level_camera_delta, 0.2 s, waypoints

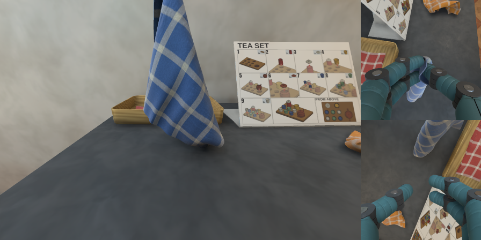R 98 -169 251, -7 100 -4, -40 1 92, 20, tips 0 -19 146, 12 18 146, -12 18 147. L -36 -145 248, 69 72 7, 10 0 -99, 0, tips 0 9 147, 12 -4 147, -12 -5 148. Base. Head 0 23. Camera 975, 0 39 92, 100 0 0

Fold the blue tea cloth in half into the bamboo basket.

R505501499497503507501t500500499i500500500m500500499 L496490500499501510500t500485493i500511495m500512495 B500500500 E500500
